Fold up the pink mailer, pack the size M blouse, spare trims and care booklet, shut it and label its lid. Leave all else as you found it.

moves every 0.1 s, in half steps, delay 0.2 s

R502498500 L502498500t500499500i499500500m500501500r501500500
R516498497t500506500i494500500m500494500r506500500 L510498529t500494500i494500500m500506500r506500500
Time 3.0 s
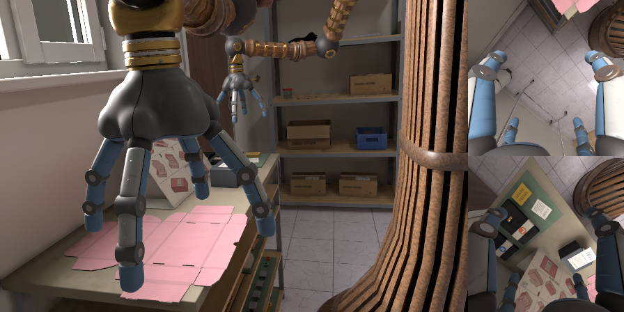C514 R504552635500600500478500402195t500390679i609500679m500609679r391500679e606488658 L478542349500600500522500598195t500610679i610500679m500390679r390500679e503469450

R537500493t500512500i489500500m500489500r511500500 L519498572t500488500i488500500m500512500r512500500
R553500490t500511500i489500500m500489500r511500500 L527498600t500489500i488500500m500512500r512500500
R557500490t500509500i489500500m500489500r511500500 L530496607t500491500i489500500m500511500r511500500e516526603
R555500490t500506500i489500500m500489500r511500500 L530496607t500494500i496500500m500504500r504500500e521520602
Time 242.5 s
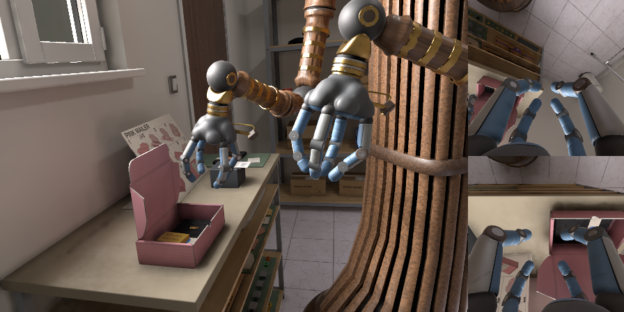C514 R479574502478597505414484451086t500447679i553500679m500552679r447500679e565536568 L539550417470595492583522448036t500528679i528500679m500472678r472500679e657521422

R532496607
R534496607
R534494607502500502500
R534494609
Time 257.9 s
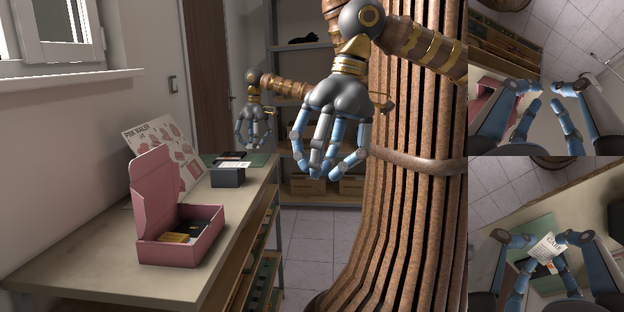C514 R515582633487599507402489483053t500460677i539499678m500533677r461500678e618534585 L539550417470595492583522448036t500528679i528500679m500472678r472500679e657521422

R482486418502484506500
R478492412502488504500
R479496408502490502500
R477496408500490502500
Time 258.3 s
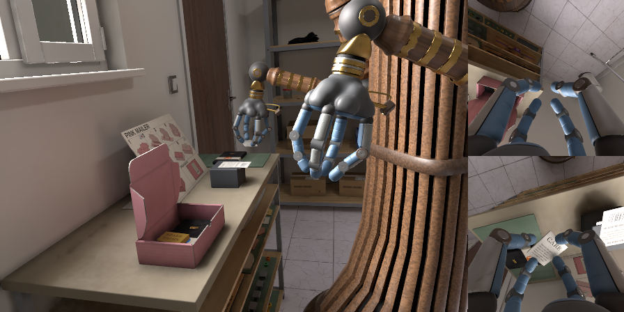C514 R511577616480598509406483470053t500460677i539499678m500533677r461500678e624531586 L539550417470595492583522448036t500528679i528500679m500472678r472500679e657521422

R477496410500490502500
R479498410500490502500
R479498410500490502500
R479496410502490502500
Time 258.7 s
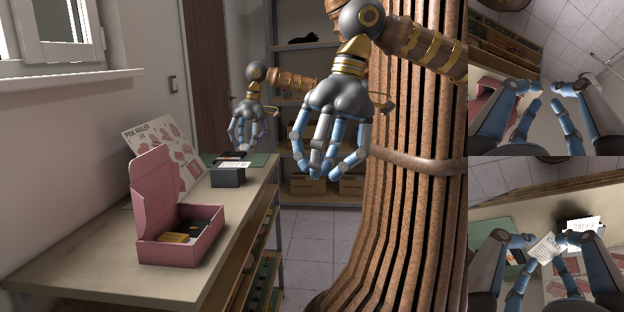C514 R506576596478597509409482463053t500460677i539499678m500533677r461500678e622532588 L539550417470595492583522448036t500528679i528500679m500472678r472500679e657521422

R479496410502490504500
R479496410500490504500
R479496410500490502500
R477498410500492500500
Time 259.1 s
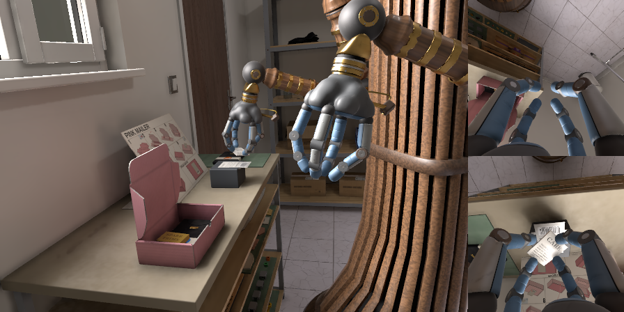C514 R500576576475596509412481456053t500460677i539499678m500533677r461500678e616534588 L539550417470595492583522448036t500528679i528500679m500472678r472500679e657521422

R475502410500494500500
R474504412498496498500
R474506412
R472508412496498498500
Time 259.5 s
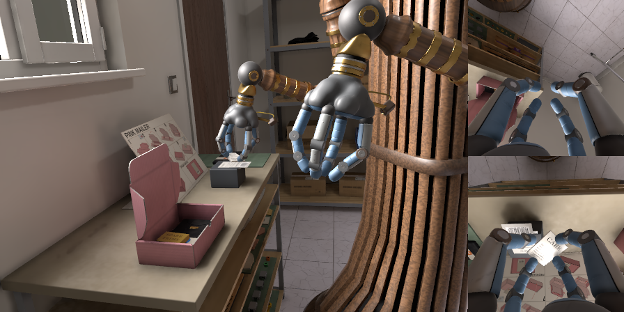C514 R495576555475596509414482452053t500460677i539499678m500533677r461500678e604537586 L539550417470595492583522448036t500528679i528500679m500472678r472500679e657521422

R472508412
R472506412498500498500
R472506412498500496500
R470508414
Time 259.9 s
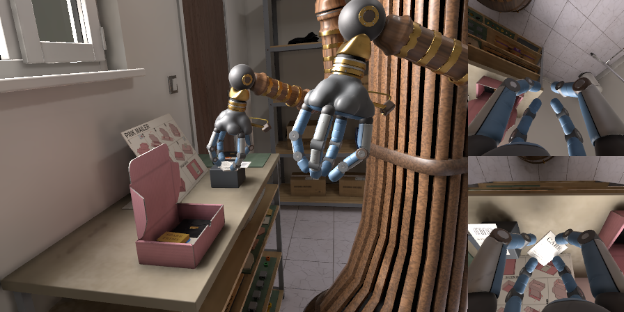C514 R488578535476597508414483451053t500460677i539499678m500533677r461500678e589539580 L539550417470595492583522448036t500528679i528500679m500472678r472500679e657521422

R472508414496498496500
R472508414
R472508416496500498500
R472508420496500496500
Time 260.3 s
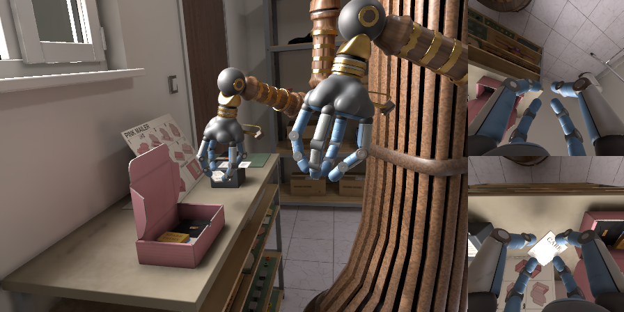C514 R481580516479598507414485451053t500460677i539499678m500533677r461500678e572538573 L539550417470595492583522448036t500528679i528500679m500472678r472500679e657521422

R469508426496500496500
R469508430496498496500
R469508432496498496500
R469510434496500496500
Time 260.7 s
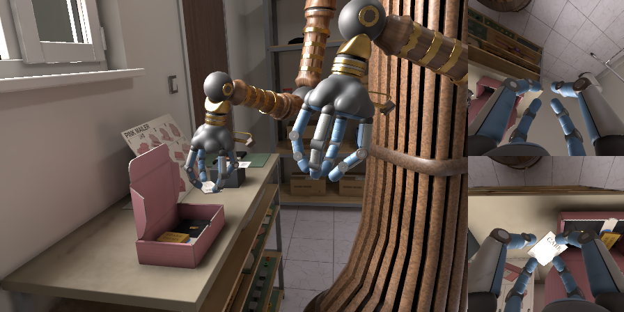C514 R474582498482598506413487452053t500460677i539499678m500533677r461500678e557534565 L539550417470595492583522448036t500528679i528500679m500472678r472500679e657521422

R469512436496500494500
R472518446494500494500
R475526460494500494500
R482538477495500492500
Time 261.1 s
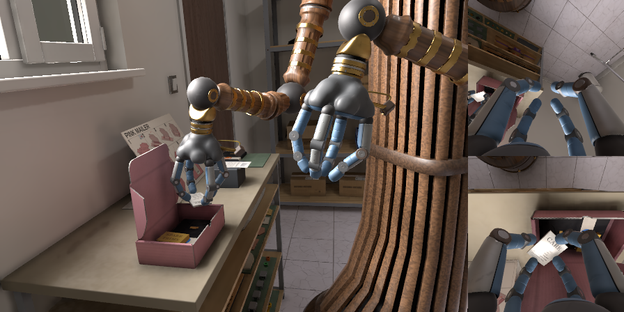C514 R467585483486599505413491452053t500460677i539499678m500533677r461500678e544528556 L539550417470595492583522448036t500528679i528500679m500472678r472500679e657521422

R485542489495500492500
R490540497
R494534500498498498500
R500528502498498498500
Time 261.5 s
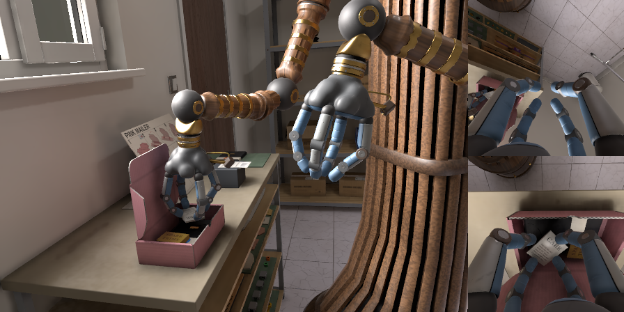C514 R463594477493600503412495452053t500460677i539499678m500533677r461500678e539525552 L539550417470595492583522448036t500528679i528500679m500472678r472500679e657521422

R502522502
R502512502
hold
Rm500498499
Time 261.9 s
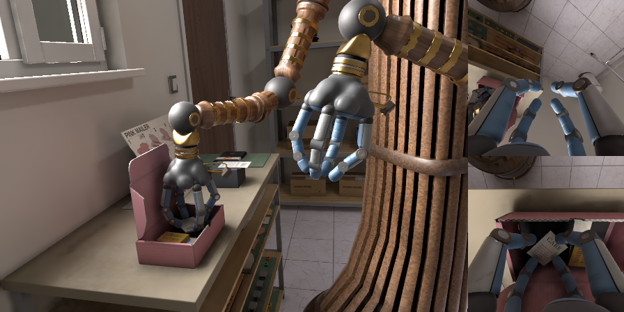C514 R463600477494600502413496451053t500460677i539499678m500533677r461500678e539525552 L539550417470595492583522448036t500528679i528500679m500472678r472500679e657521422

hold
hold
R502500502
hold
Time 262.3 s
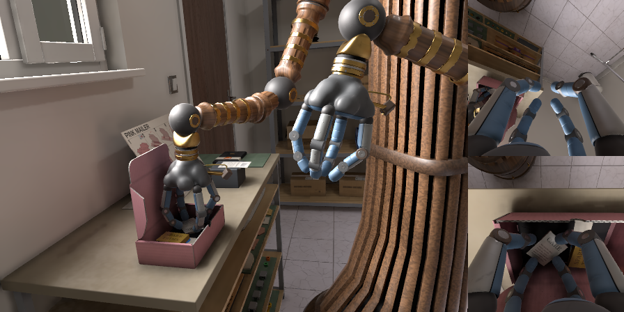C514 R462600477494600502413495451053t500460677i539499678m500533677r461500678e539525552 L539550417470595492583522448036t500528679i528500679m500472678r472500679e657521422

hold
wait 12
Rt500499501i496501499m500500499r505500499
Rt500494501i503501500m500508501r498500500
Rt500489502i511501501m500516502r490500501
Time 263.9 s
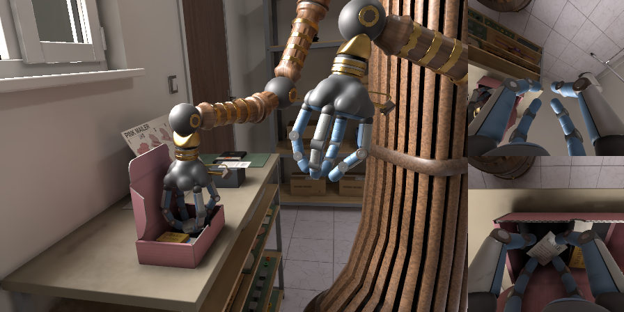C514 R463600477494600502413495451053t500460677i539499678m500533677r460500678e539525552 L539550417470595492583522448036t500528679i528500679m500472678r472500679e657521422

Rt500489501i514500501m500519502r487500500
Ri513500501
Rt500496500i507500500r494500500
hold
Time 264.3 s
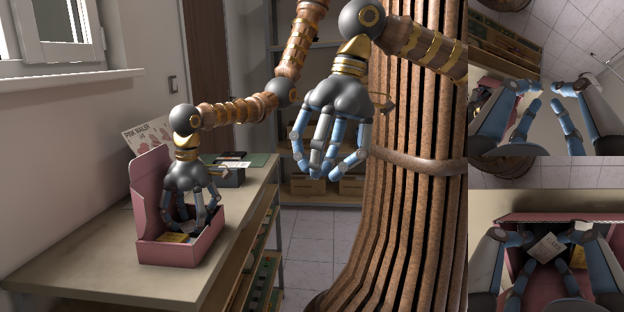C514 R463600477494600502413495451079t500449679i549500679m500548679r451500679e539525552 L539550417470595492583522448036t500528679i528500679m500472678r472500679e657521422

hold
hold
hold
R504484504500500502500i499500500
R506460504500500504500
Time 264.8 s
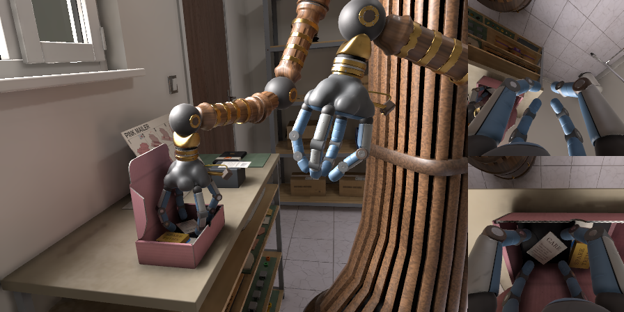C514 R463600477494600502413495451086t500447679i553500679m500553679r448500679e539525552 L539550417470595492583522448036t500528679i528500679m500472678r472500679e657521422

R513442509501500508500
R520432522503498512500
R523432540505496514500t500506500i495500500m500495500r505500500
R522442562503492512500t500511500i490500500m500489500r511500500
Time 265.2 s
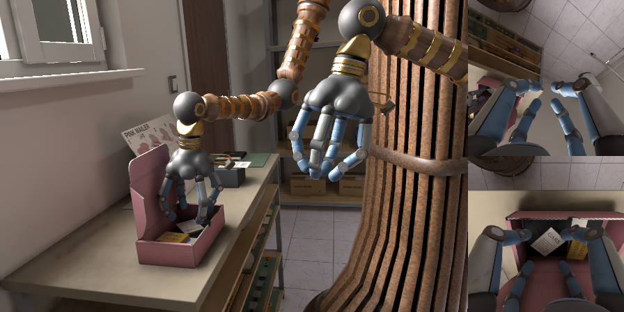C514 R465589479487599503414490451087t500447679i552500679m500553679r448500679e543528555 L539550417470595492583522448036t500528679i528500679m500472678r472500679e657521422

R520454580503486510500t500512500i489500500m500488500r512500500
R519464594501484508500t500512500i489500500m500488500r512500500
R517468599501484508500t500512500i488500500m500488500r512500500
R517468601502484506500t500512500i488500500m500488500r512500500
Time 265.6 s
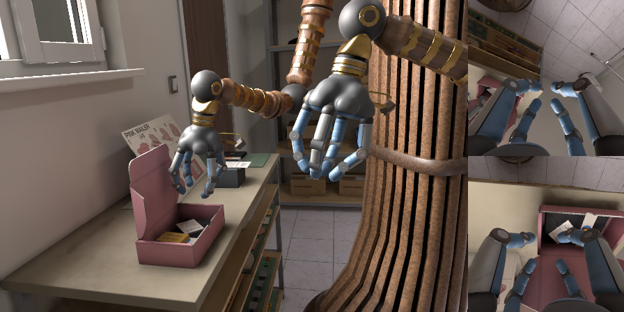C514 R469578495479598502420484443062t500460679i542500679m500542679r459500679e556534565 L539550417470595492583522448036t500528679i528500679m500472678r472500679e657521422

R517468601502484506500t500505500i489500500m500489500r507500500
R517468601504484506500t500505500i495500500m500495500r506500500
R517468601503484508500t500502499i499500499m500499499r502500499
R517468601501484508500t500507497i493500496m500493496r509500496
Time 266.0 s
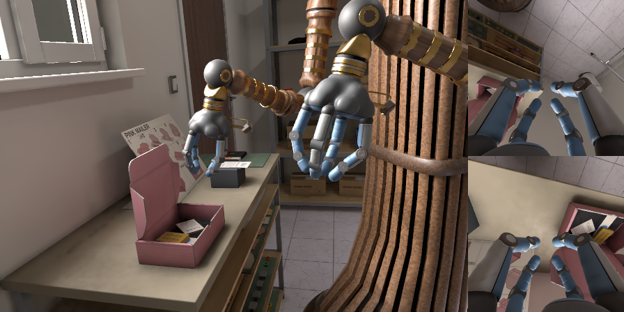C514 R473571516474597499429480433040t500470679i530500679m500529679r469500679e571538574 L539550417470595492583522448036t500528679i528500679m500472678r472500679e657521422

R517468601502484506500t500501500i498500500m500498500r502500500
R517468601502482506500t500504499i494500498m500493498r506500498
R517470599502482506500t500508496i488500494m500487494r512500494
R517468599502484506500t500498501i502500501m500502501r498500501
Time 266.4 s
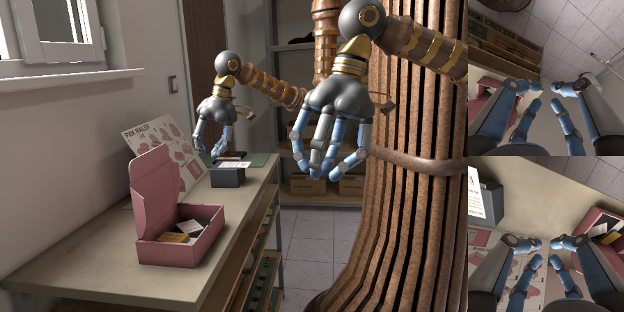C514 R476564537469595495439476424032t500474678i526500677m500526678r474500678e585539580 L539550417470595492583522448036t500528679i528500679m500472678r472500679e657521422

R517468599501484508500i505500503
R517468599501484508500
R512476577502488504500
R507488537
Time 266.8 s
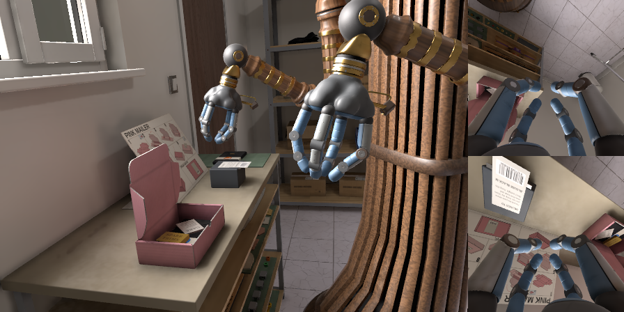C514 R480556558464593491451473417034t500473679i527500678m500526678r474500678e596538582 L539550417470595492583522448036t500528679i528500679m500472678r472500679e657521422

hold
R500500500
hold
R502498502500500502500 B500502499
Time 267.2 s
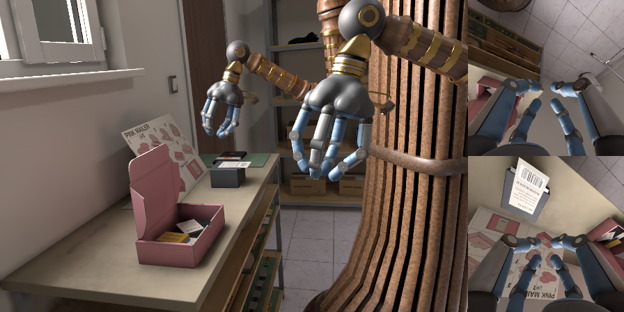C514 R481555563464593491453474416036t500472679i527500679m500528678r473500679e597538583 L539550417470595492583522448036t500528679i528500679m500472678r472500679e657521422

B500507495
B500514490
B500522485
B500529480
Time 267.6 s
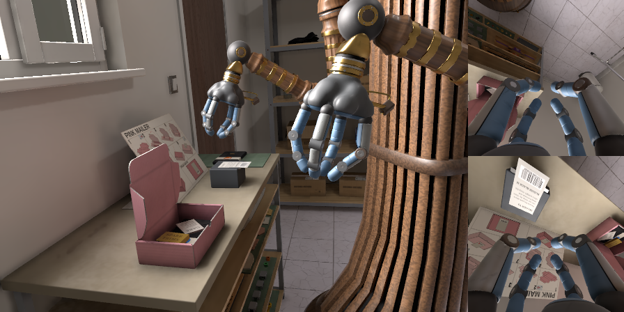C514 R482555563463593491452473416036t500472679i527500679m500528678r473500679e599538580 L538550416470595492582521447036t500528679i528500679m500472678r472500679e656521419

R502498494 B500536476
B500542471
B500548467
B500552464
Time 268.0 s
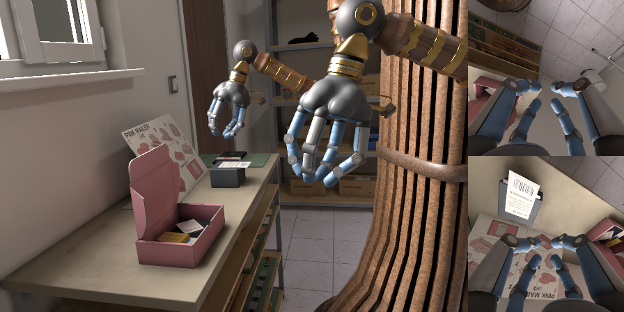C514 R488555557463593494446473420036t500472679i527500679m500528678r473500679e606538567 L533550407469595494578522441036t500528679i528500679m500472678r472500679e652521402

B500555462
B500558460
B501561458
B501562457
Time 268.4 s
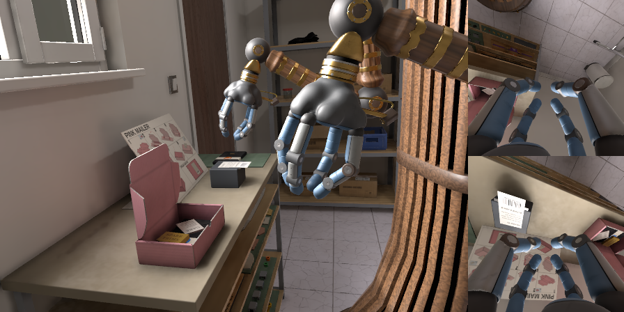C514 R498555549462593498437473427036t500472679i527500679m500528678r473500679e616538545 L525550394469595498570522432036t500528679i528500679m500472678r472500679e642521375

B501562457
B501562458
B501560458
B501557460
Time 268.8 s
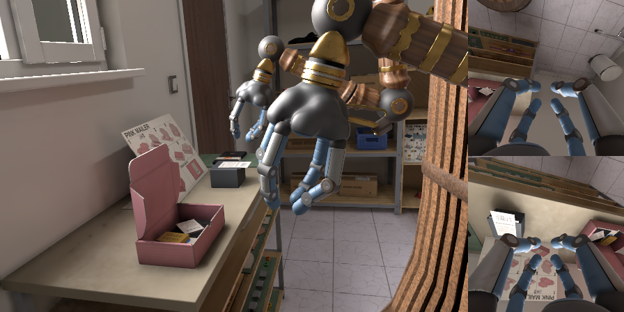C514 R507555537463593503428473435036t500472679i527500679m500528678r473500679e623538518 L514550380469595502561522424036t500528679i528500679m500472678r472500679e627521347

B500554463
B500550466
B500545469
B500539472
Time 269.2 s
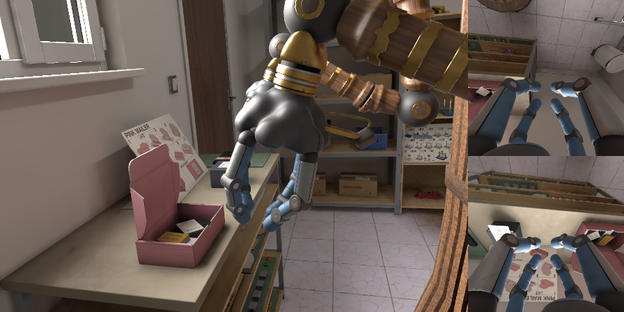C514 R514555526463593508421474444036t500472679i527500679m500528678r473500679e627538494 L503550370469595506552522417036t500528679i528500679m500472678r472500679e611521324

B500533477
B500526482
B500519487
B500511492
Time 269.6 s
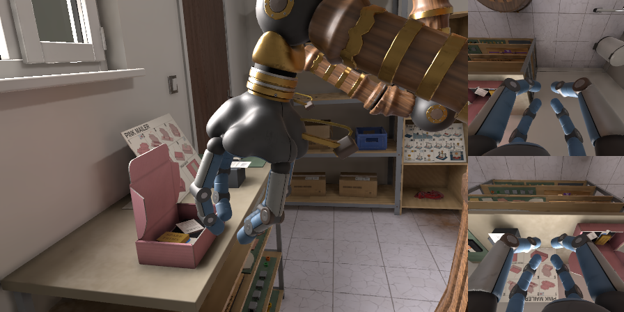C514 R517555519464593511418474450036t500472679i527500679m500528678r473500679e628538479 L495550364470595508546522414036t500528679i528500679m500472678r472500679e600521310

hold
hold
hold
hold
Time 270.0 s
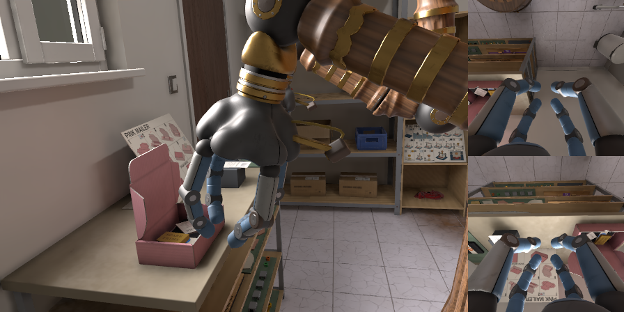C514 R518555519464593511417474451036t500472679i527500679m500528678r473500679e629538476 L493550363470595508544522413036t500528679i528500679m500472678r472500679e598521308

hold
hold
hold
hold
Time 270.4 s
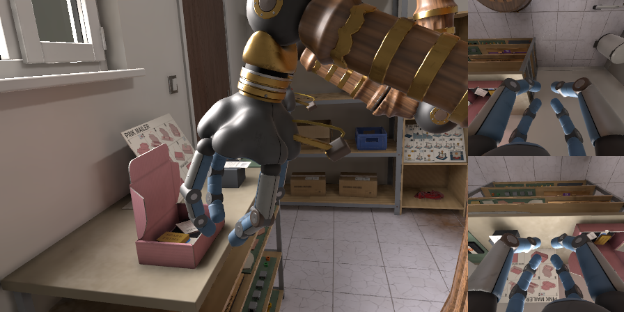C514 R518555518464593511417474451036t500472679i527500679m500528678r473500679e628538476 L493550363470595508544522413036t500528679i528500679m500472678r472500679e598521308

hold
R476492502484496503500 L486498533504508506500
R450484502470490504500 L465496564505514510500
R437480507464488505500 L456496577505518512500
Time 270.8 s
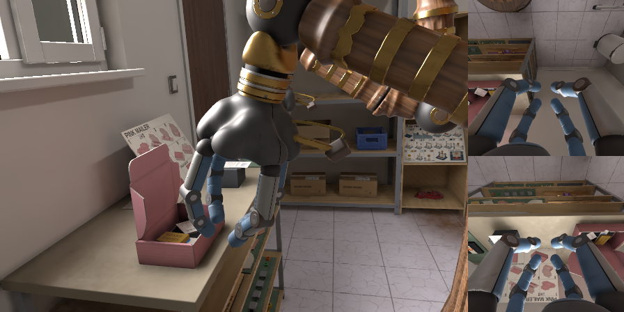C514 R516554518463593506418471451036t500472679i527500679m500528678r473500679e626538477 L492550366468594510542524412036t500528679i528500679m500472678r472500679e597522308

R437480507464488505500 L456498579507518513500
R439478506464488505500 L460498575507518513500
R442478504464488505500 L463494573507518515500
R442478502463488507500 L461494573509516515500e468516530
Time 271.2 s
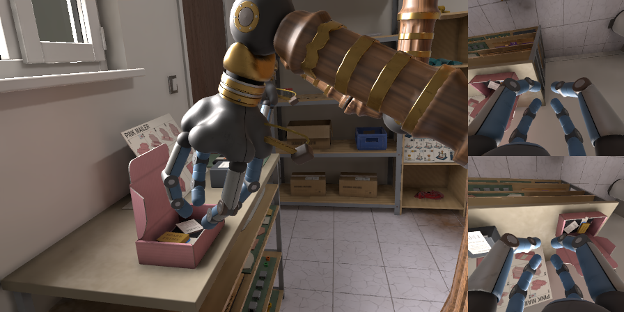C514 R501550518461589478423455454036t500472679i527500679m500528678r473500679e608538487 L482550383463591519528531409036t500528679i528500679m500472678r472500679e588527316

R442478502463490507500 L461496573509516515500
R440480504464490505500 L459498573507518515500
R440480504464488505500 L459496573507518513500
R440480504463488507500 L459496573507518513500
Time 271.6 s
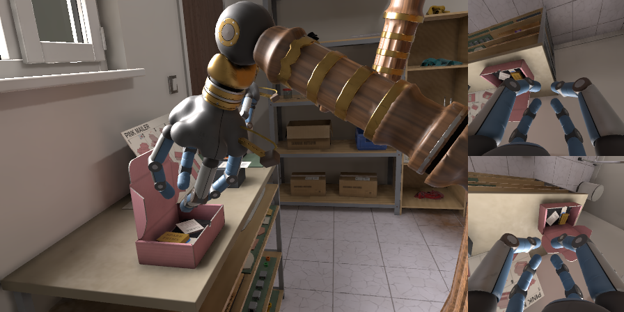C514 R488546517460578452429440462036t500472679i527500679m500528678r473500679e593535497 L473549399457586529512538408036t500528679i528500679m500472678r472500679e581530324

R440480502463490507500 L459498573507518515500
R440482500465490507500 L461498571509516515500e476514548
R442484498467490506500 L461500567509514513500e478514555
R445492488474492504500 L460508559505512510500e481514563
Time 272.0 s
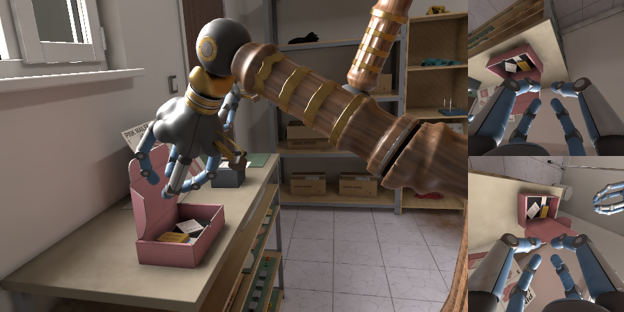C514 R474541517462559429435428475036t500472679i527500679m500528678r473500679e579530506 L463549416455580540496543410036t500528679i528500679m500472678r472500679e575534335

R448502476480494505500 L458516549503508508500
R453516462488498503500 L459526537504504506500
R456524451 L460534529
R458530443 L462536525
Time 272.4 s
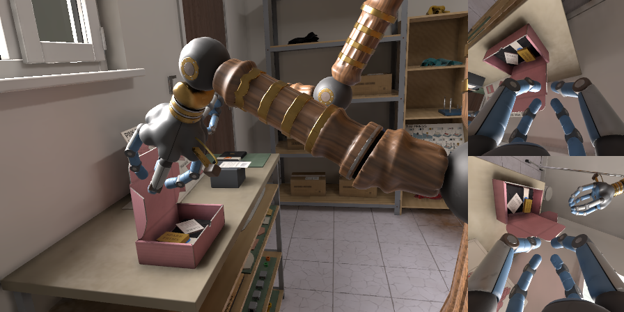C514 R462541513465546418438423484036t500472679i527500679m500528678r473500679e570525509 L454553428454576546488545412036t500528679i528500679m500472678r472500679e572537350

R462530445 L464534523
R478520466 L479522512
R495506488 L494508502
R504498498
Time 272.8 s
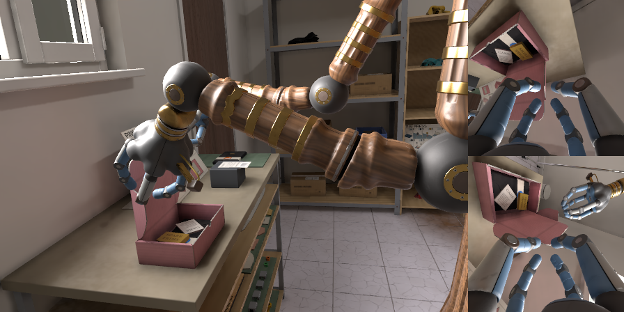C514 R453547503465545418438423484036t500472679i527500679m500528678r473500679e568525506 L447560434453575546487546412036t500528679i528500679m500472678r472500679e572538365

R506498498500500500500
L502498496500500500500
L502500498
R498500498 L502502502t500497500i497500500m500502501r503500500
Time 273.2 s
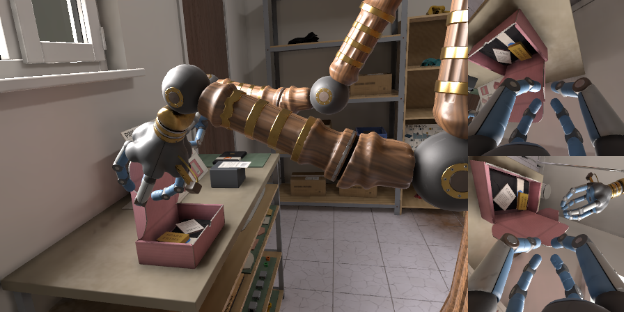C514 R454547502465545418438423484036t500472679i527500679m500528678r473500679e568525506 L446560433453575546487546412036t500528679i528500679m500472678r472500679e572538365

R493504487499500492500 L499516510500494500500t500495500i495500500m500507501r505500500
R486508475495500482500t500503500i498500500m500498500r502500500 L495528516500490500500t500495500i495500500m500505500
R484510471495498482500t500505500i496500500m500496500r504500500 L493532518500490500500t500495500i495500500m500506500r505500500
R488512473497498488500t500505500 L489528515t500495500i494500500m500505500r505500500
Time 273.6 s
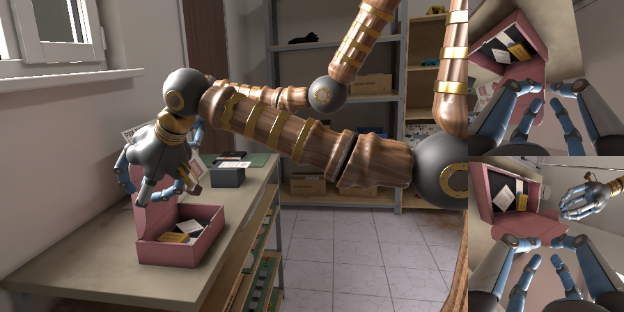C514 R452549500468546417433427485035t500472679i527500679m500527679r473500679e565523506 L446563435452576544491546411027t500523679i524500679m500476679r476500679e572538366

R492510475498500494500t500505500i495500500m500496500r505500500 L487524513t500497498i495500497m500506497r505500497
R496508478t500505500i495500500m500496500r505500500 L489520511t500498500i498500500m500503500r502500500
R498508478i495500500m500496500r505500500 L496512506i499500500m500501500r501500500
R495510480t500502499i498500499m500498499r502500499
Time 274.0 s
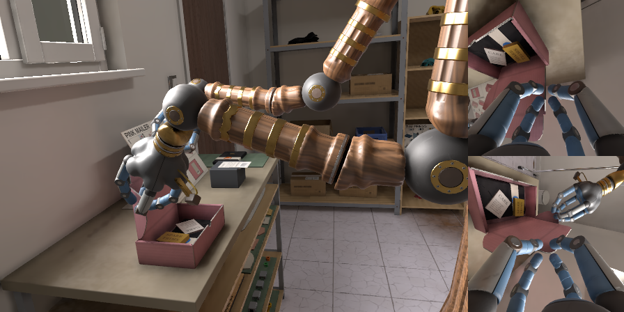C514 R449551495471547416429431486024t500479679i522500679m500523679r478500679e563522505 L442569439451576543493546411017t500519678i519500678m500482678r481500677e573538372

R497506486t500506497i492500496m500492496r508500496 L502498498500498500500
Rt500502499i498500499m500499499r502500499
Rt500505498i493500497m500493497r507500497
Rt500508496i489500494m500489494r511500494 L504500498t500497500i497500500m500503500r502500500
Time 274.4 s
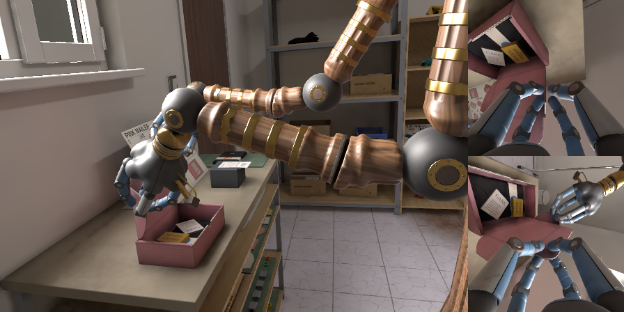C514 R448553492471547416429431486014t500484677i516500676m500517676r484500677e563522504 L442569439450576543494546411018t500519679i519500679m500481679r481500679e573538373

Rt500505497i492500496m500492496r508500496 Lt500495500i495500500m500505500r504500500
Rt500503498i497500498m501496498r503500498 Lt500495500m500506500r504500500
R502496498t500504498i496500498m501495498r505500498 Lt500494500i495500500m500501499r505500500
Rt500506497i494500497m501493497r507499497 Lt500498500i494500500m500500499r505500500
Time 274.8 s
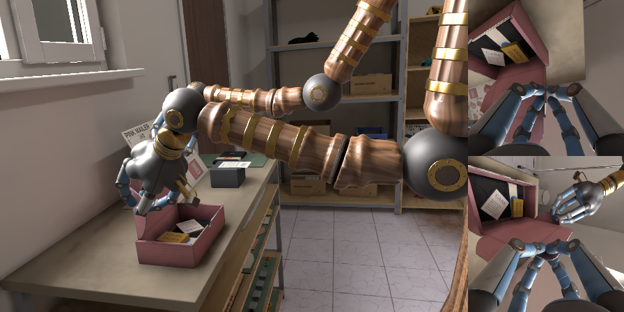C514 R448553492471547416429431486009t500486676i512500675m499514675r487500675e563522504 L442570439450576542494546411011t500515679i516500679m500484680r484500679e573538373

Rr507499496 Lt500500499i499500499r505500500
Rt500507497i493501497m501493496r508499496 Lr505500500
Rt500507496i493501496m502492496r508499495 Lt500495498i493501497m500505498r504500498
Lt500489495i485501493m500512494r511499493
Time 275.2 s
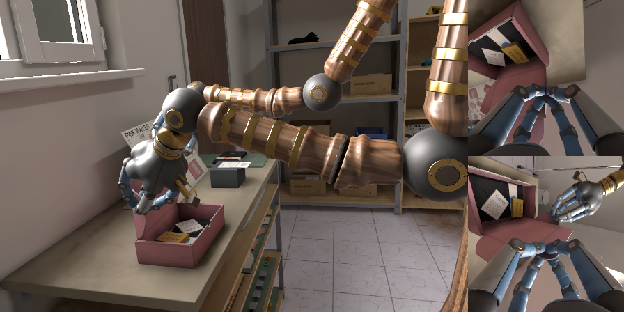C514 R448553492471547416429431486008t500486677i512499675m499514675r488500675e563522504 L442570439450576542494546411011t500514679i515500679m500484679r487500680e573538373

Ri492501496r509499495 Lt500484492i477500488m500519489r518499487
Rt500507496m502491495 Lt500484491i477501486m499519488r521500486
Ri492501495
Rm502491494r510499494 Lt500486492
